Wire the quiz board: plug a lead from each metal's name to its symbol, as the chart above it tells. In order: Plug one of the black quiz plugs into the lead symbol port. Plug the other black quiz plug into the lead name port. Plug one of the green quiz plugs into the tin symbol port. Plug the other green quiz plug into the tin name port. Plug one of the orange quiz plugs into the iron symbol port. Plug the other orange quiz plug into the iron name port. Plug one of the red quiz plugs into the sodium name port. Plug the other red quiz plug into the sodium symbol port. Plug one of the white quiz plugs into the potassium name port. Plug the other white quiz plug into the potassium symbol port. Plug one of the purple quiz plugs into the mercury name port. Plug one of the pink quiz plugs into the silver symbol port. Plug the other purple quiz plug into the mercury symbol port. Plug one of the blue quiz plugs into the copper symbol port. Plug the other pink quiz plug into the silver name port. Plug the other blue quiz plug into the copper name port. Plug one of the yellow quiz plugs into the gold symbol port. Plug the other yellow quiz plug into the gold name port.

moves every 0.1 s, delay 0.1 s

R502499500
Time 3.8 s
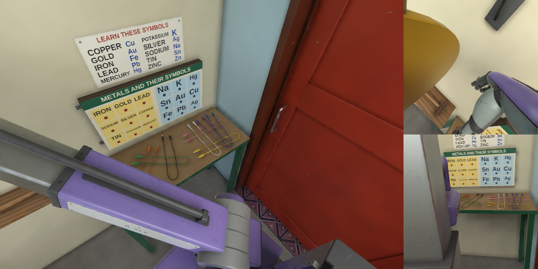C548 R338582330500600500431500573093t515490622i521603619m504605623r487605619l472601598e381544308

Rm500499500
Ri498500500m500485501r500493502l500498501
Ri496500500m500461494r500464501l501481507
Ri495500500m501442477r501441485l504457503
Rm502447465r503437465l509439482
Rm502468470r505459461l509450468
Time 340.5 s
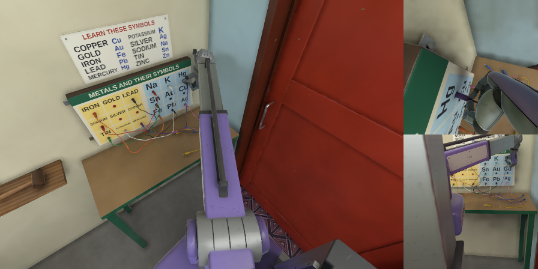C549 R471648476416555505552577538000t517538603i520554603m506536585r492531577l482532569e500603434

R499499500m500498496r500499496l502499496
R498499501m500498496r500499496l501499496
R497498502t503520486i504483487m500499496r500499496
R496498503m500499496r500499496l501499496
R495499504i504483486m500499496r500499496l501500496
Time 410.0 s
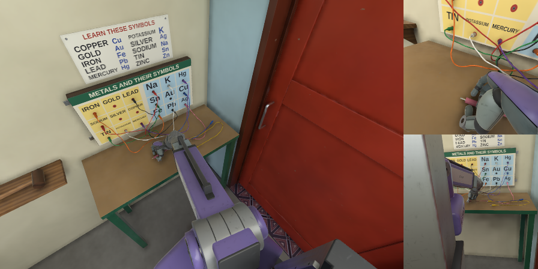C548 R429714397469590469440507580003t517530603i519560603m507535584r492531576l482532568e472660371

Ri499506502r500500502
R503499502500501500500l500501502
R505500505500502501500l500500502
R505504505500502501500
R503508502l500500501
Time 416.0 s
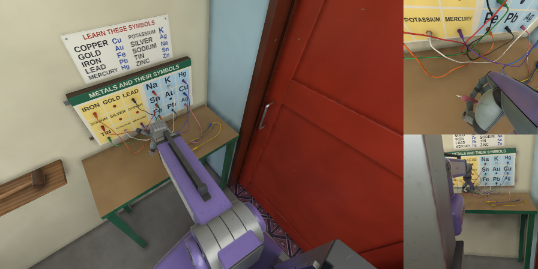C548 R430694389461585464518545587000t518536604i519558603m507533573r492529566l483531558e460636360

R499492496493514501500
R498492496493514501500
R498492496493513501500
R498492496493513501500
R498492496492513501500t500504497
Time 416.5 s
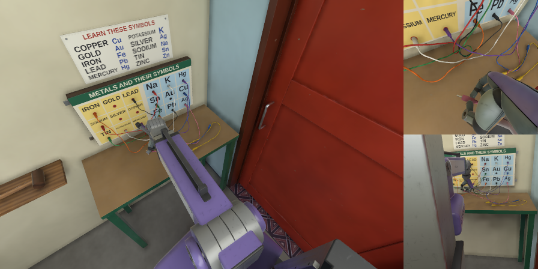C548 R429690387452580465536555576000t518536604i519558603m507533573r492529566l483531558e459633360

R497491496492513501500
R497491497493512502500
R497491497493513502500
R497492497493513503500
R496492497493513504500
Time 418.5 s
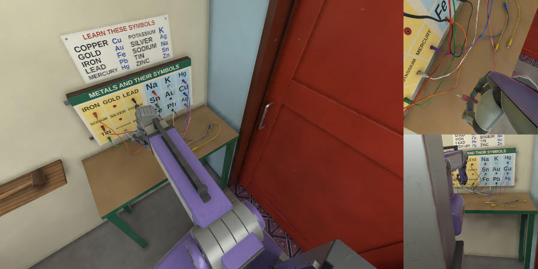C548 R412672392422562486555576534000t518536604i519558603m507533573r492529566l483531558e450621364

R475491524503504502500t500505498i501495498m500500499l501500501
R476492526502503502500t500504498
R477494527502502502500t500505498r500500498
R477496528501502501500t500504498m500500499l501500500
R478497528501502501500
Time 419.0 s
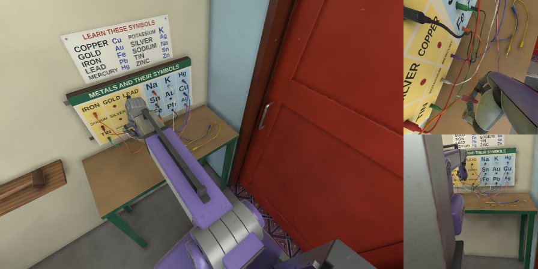C548 R400669405421560492555577533000t518536604i519558604m507533572r492529565l483531558e440619375

R481497525m500500501
R484498522501501501500t500505497i501495497m500500501
R488498517
R492499512501501501500l500500501
R496499506i501496498
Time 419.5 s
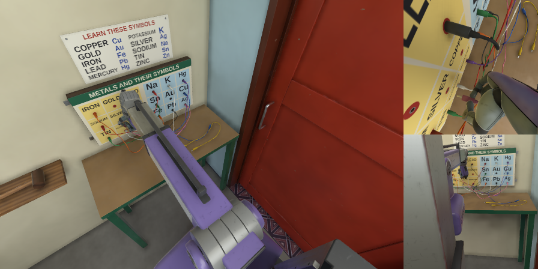C548 R392669415420560494555577533000t518536604i519558604m507533572r492529565l483531558e433619384

R499499502
R501499500
hold
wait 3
R502498500
hold
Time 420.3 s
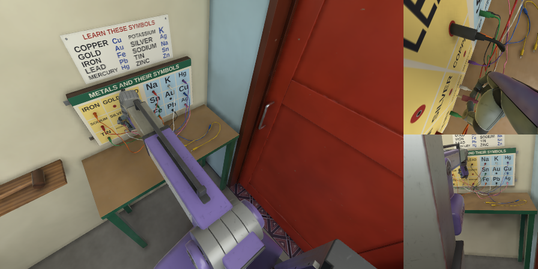C548 R392669415420560495555577533000t518536604i520558604m507533572r492529565l483531558e432619385

hold
hold
R497500503499503499500i500495497l501500501
R494501506498506498500t501507496i501493496
R494501507498506498500t500507496m500500499l501500500
R496500506m500500498
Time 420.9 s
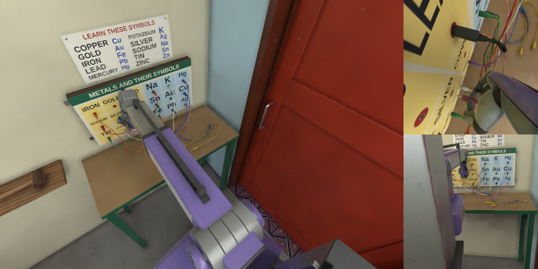C548 R391669417421561497558576529000t518536604i519558604m507533572r492529565l483531558e429618386

R497499504r499500498
R498499503l501500500
R499499502
Rt501508496i501493496r500500498
Rt502509495i501491495
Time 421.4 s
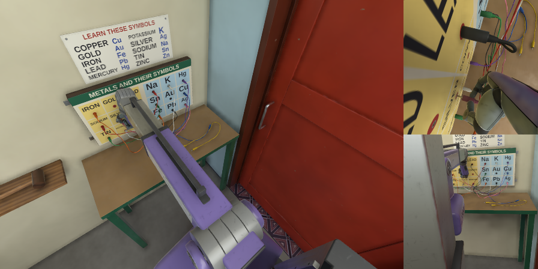C548 R390669419421561498558576528000t517537604i520557603m507533570r492529564l483531557e428618388

Rt502511494
Rt503512493i502489494
Rt503514491i503488492
R502499499t503515491i503487492
R504499496t503515490
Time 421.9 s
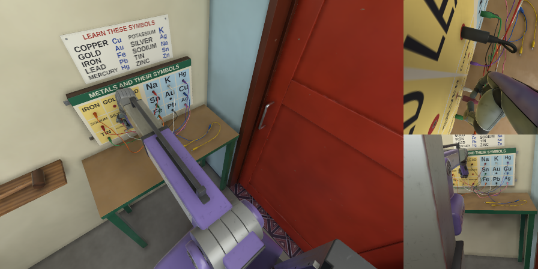C548 R389669419421561498558576528000t516537605i519556603m507533570r492529564l483531557e428618388

R504499495i503489492
Rt502511493i502492495m500500499l501500500
Rt501507495i501495497
hold
hold
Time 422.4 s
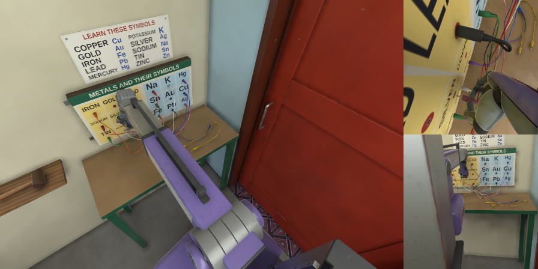C548 R390669417421561498558576528000t517537605i521556603m507533570r492529564l483531557e429618386

hold
hold
hold
hold
hold
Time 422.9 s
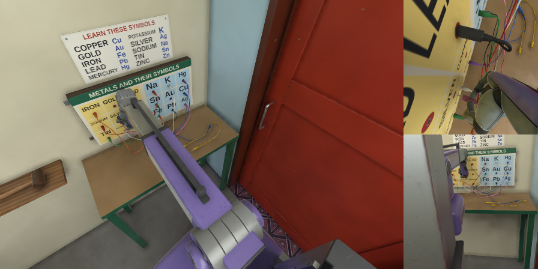C548 R390669417421561498558576528000t517537604i519557603m507532569r492529564l483531557e429618386

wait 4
R502499500503499502500
R503498500506499504500
R502498502505499504500
R499498503
R498499504501500501500
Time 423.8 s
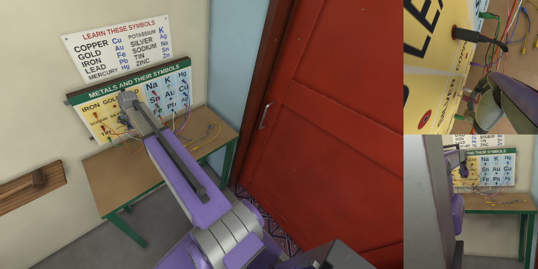C548 R391669418419558500555577533000t517537604i519557603m507532569r492529564l483531557e431619385

R498499504
R499499502
R500499501
hold
hold
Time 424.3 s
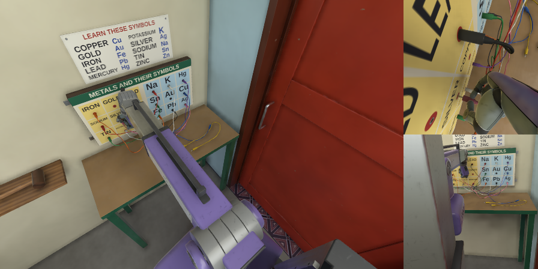C548 R390669419418558501555577533000t517537604i519557603m507532569r492529564l483531557e431620386

hold
R500499501
Rt500506496i501493496
hold
Rt501508496i502492495
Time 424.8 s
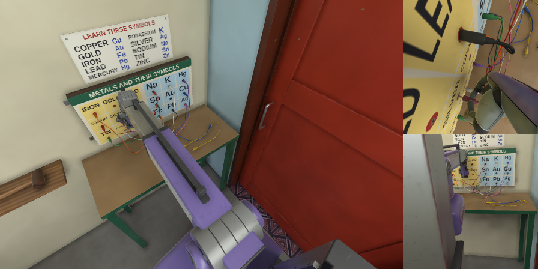C548 R389669420418558501555577533000t517537604i519557603m507532569r492529564l483531557e430620386

Rt501506497i502493496
hold
Rt501508495i501492495
R499500501t501509494i500491494
R499500502501499501500t501508495i500492495
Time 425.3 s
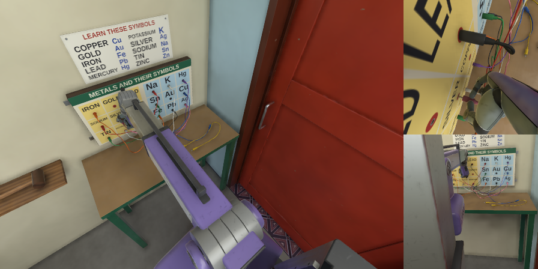C548 R389669420418558501555577533000t516537604i520556603m507532569r492529564l483531557e430620386

R498500503t501507496i500493496
Rt502508495i502491494
Rt502510494i502490493
Rt503511493i503489492
Rt503513492i502488491
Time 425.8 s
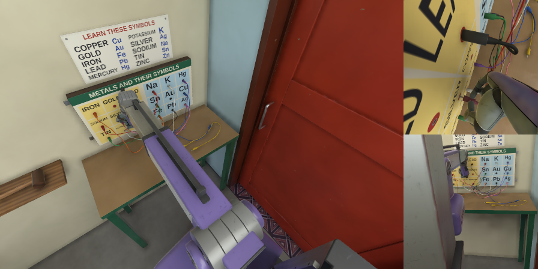C548 R389669420418557501554577534000t516537604i521556603m507532569r492529564l483531557e430620386

Rt503514492i501487491
Rt504517489i504485488m500500501
Rt504520486i504482485
R500500502
R499500503t505521485i505481485
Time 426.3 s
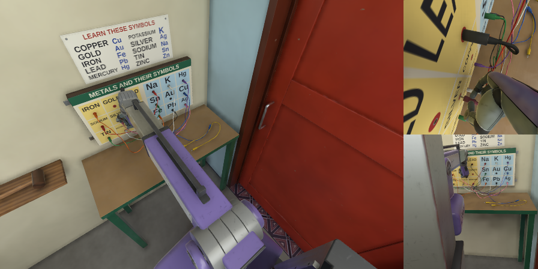C548 R389669420418557501554577534000t516537604i519557603m507532570r492529564l483531557e430620386

R498500505
R497500506
R497500506
R495500507
R495500507
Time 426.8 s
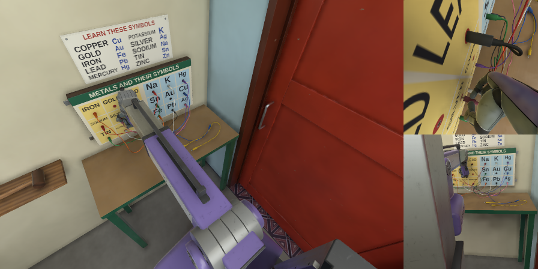C548 R391671426418557501554577534000t515537604i519557603m507532570r492529564l483531557e432622392

R494500508
R494500508
hold
hold
R496501504
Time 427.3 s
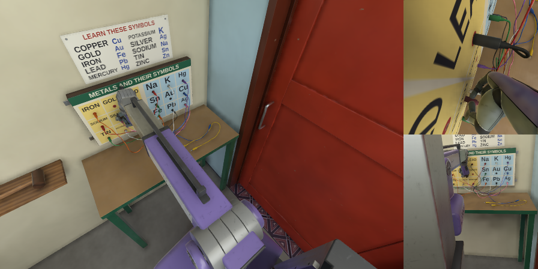C548 R390670427418557501554577534000t514538604i519557603m507532570r492529564l483531557e431622393

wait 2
R499500501
R502500499t505517489i503485489
R502499498t502506497i501495497r500500499l500500501
Rt499500500i500501500r500500499l499500500
Rt499499500r499500500l501500500
Rt499498500i499501500r499500500l501500500
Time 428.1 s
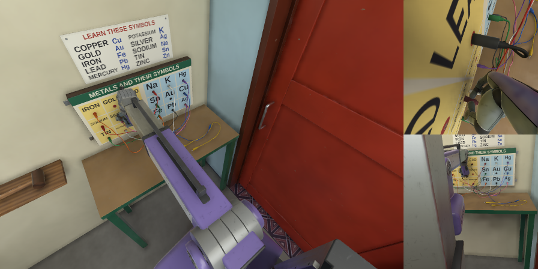C548 R388668423418557501554577534000t514537604i519557603m507532570r492529564l482531557e429619388

Ri500501500r500500501l501500500
Rt500496500i499503501r501500500
Rt501493501i499508501m500500504r500500503l500500504
Rt502494502i498509502m500500507r500499505l500501509
R501499500t503498500i499505501m499502511r499501509l500500506
R502498500t503500499m499502506r499501506l500500506
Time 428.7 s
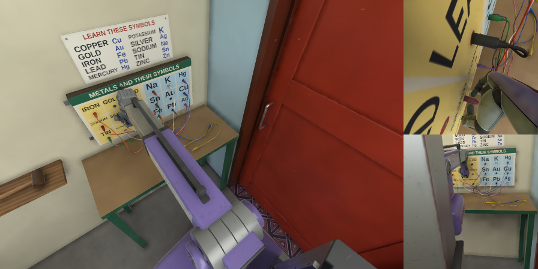C548 R387668422418557501554577534004t515530605i518566605m507532575r492528568l482531562e429620388

R507495501t502498498i500501500m499503507r499501504l500501506
R513491501t501498499m500503507r500501503l500501506
R517492494t500497500i500502500m500501505r500501503l500502505
R520496483m500501503r500501502l500501502
R527501471500498500500m500501502r500501502l500501502
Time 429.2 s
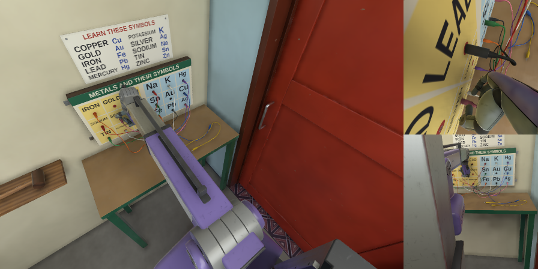C548 R392666421418557501554577534009t517528604i518568605m506536585r492530576l482532569e434618386

R536503465501495500500
R541505467503490500500
R542507473506485500500
R539508480507481500500
R538509485507480500500
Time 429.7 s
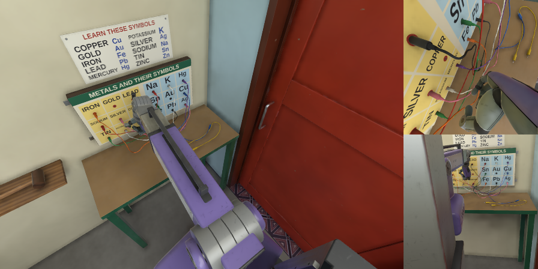C548 R409669407418557492548575546011t517527604i518569605m506537587r492531578l482532570e453621372

R537510490508480500500
R538512493509481500500
R538513496509481499500
R539514498510482499500
R539515500511482499500
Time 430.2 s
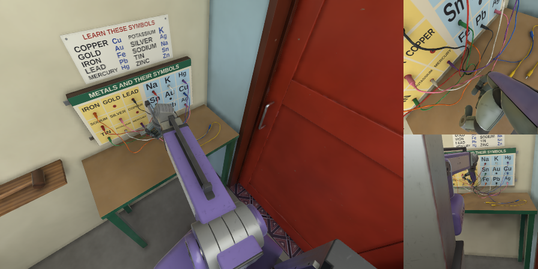C548 R427674402424560474529567569011t517527604i518569605m506537587r492531578l482532570e470627370

R540516502511482500500
R539516505511483499500
R538516507512483499500
R536517508513483499500
R536517509514483499500
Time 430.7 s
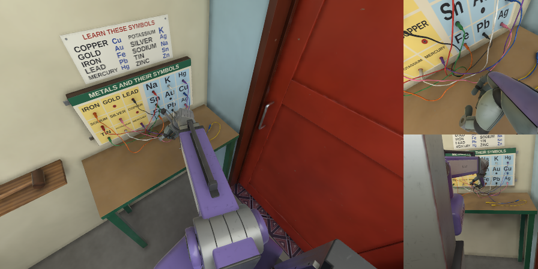C548 R446682403434566466507551585011t517527604i518569605m506537587r492531578l482532570e487635371

R534517509514484498500
R532517509514485497500
R529516510514485497500
R528515510515485497500
R525515509515485497500
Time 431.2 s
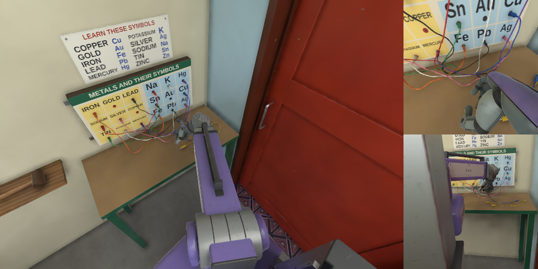C548 R462691408445576466485531594011t517527604i518569605m506537587r492531578l482532570e500642374

R523515508515486497500
R520514508515486497500
R519513507514487496500
R517513507513488496500
R515513506511490497500
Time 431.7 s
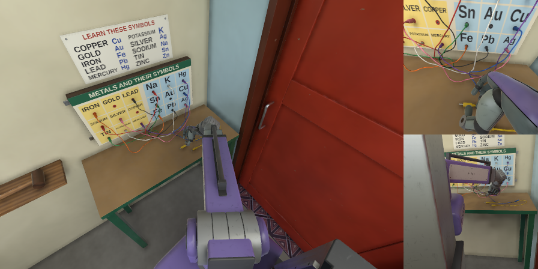C548 R472698412457586475463509593011t517527604i518569605m506537587r492531578l482532570e508649376

R512514505508493498500
R509514503504496498500
R505510502
hold
R500500500
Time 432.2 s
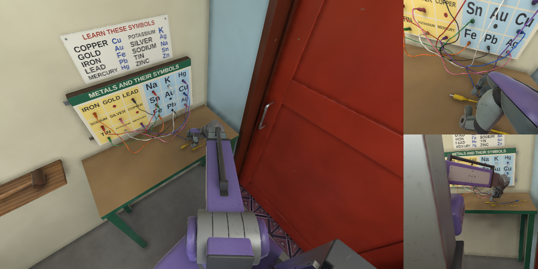C548 R477705414461590479456502590011t517527604i518569605m506537587r492531578l482532570e511653377

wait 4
R499500500
hold
hold
hold
R491505501499499500500t500502500i500498500
R482511502497498499500t500503499i500497499m500500499
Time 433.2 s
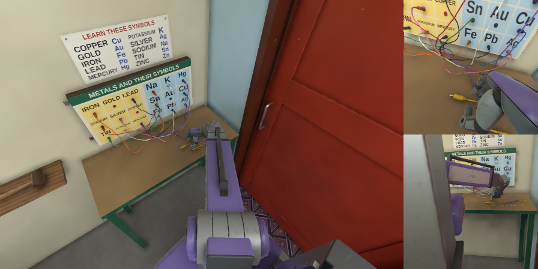C548 R477705414462590479456502590011t517527604i518569605m506537587r492531578l482532570e510654378

R477515503496497498500t500501500i500499500m499500500
R478515503497497498500t500502499i500498499m500500499
R486515502t500500501i500500501m500500501
R494515500499499500500i500499500
R500514499t500499500i500501500
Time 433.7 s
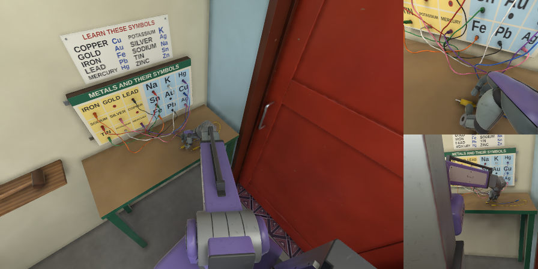C548 R468712415464590473452507588007t517529604i518566605m506536587r492531578l482532570e503659382

R500513499
R500511500
R500508500
R501507499i499501502
Rt500503500i499499502
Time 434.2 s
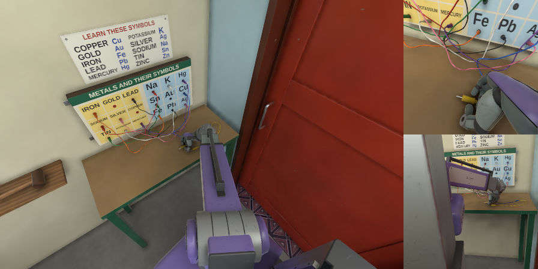C548 R471719419464589473452507587007t517529604i519565602m506536587r492531578l482532570e506665387

Rt500505501
Ri499498502
Ri500498502
Rt500503500i500498502
Rt499503500i500498502
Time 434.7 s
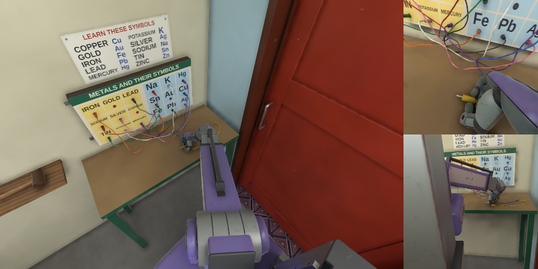C548 R471719419464589473452507587002t518532604i519562602m506536587r492531578l482532570e506665387

Rt499503500i500498502
Rt499504501i500498502
Ri500500502
Rt499501500i500500501m500500499
R499505500t499505498i500496499m500499497r500500497l501500498
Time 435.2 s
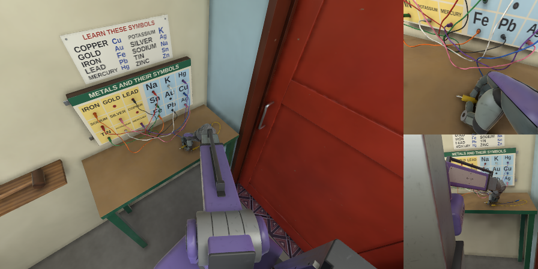C548 R471719419464589473452507587000t519535604i519559603m506536587r492531578l482532570e506665387

Rt500508496i501493497m500498496r500499496l501499496
Rt499509496i501493497m500498496r500499496l502499496
Ri501493497m500498496r500499496l502499496
Rm500498496r500499496l502500496
Rt499508496m500498496r500499496l501499496
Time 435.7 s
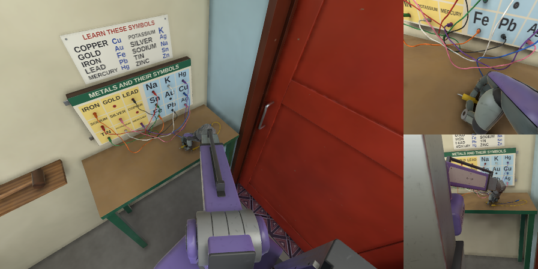C548 R471719419464589473452507587000t519536603i519557602m507534582r492530574l483531565e506665387

Rm500499496r500499496l501499496
Rt499508496m500499496r500499496l500499496
R499501500m500499496r500499496
R499498500m500499496r500499496
R499495500i501492497m500499496r500500496l500501498
